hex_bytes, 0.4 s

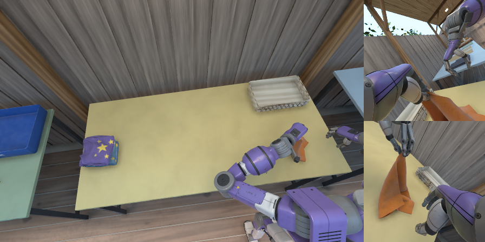R 748 990 408, 0 100 0, -45 0 90, 47, tips 15 16 125, 21 78 126, 4 78 125, -12 78 122. L 549 933 437, 43 81 39, -60 59 -54, 0, tips 15 -39 125, 21 -50 126, 4 -54 126, -12 -47 121. Base. Camera 1943, -5 87 49, 100 6 0

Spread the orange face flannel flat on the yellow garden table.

80080080080080080081A8008008008008008008008008008008008006E46D75A19527C479EFFF800800800800800800800800800800800800800800800
